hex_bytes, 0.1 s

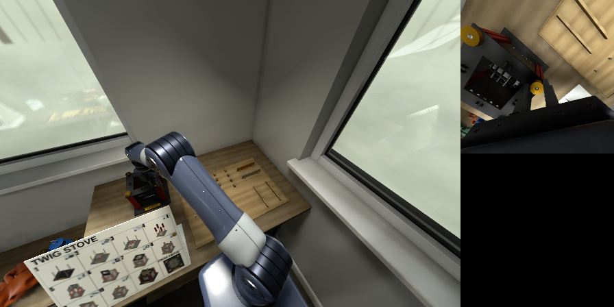R -380 652 464, 0 100 0, 99 0 -12, 25. Base. Camera 813, 0 69 73, 100 0 0

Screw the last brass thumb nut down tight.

8018017F87F9801AA0FFF800800800
